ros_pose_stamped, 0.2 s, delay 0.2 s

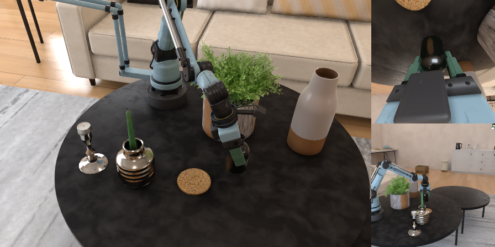R 349 320 528, -9 34 -94, -97 -26 0, 61. Camera 1006 341 1159, -75 -20 -63, -25 97 0
pose: {position: {x: 0.3491, y: 0.3199, z: 0.5283}, orientation: {x: -0.781, y: 0.599, z: 0.140, w: 0.107}}
gripper: {position: 0.0611}

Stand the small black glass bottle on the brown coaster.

pose: {position: {x: 0.3852, y: 0.2303, z: 0.5196}, orientation: {x: -0.782, y: 0.599, z: 0.138, w: 0.106}}
gripper: {position: 0.0511}
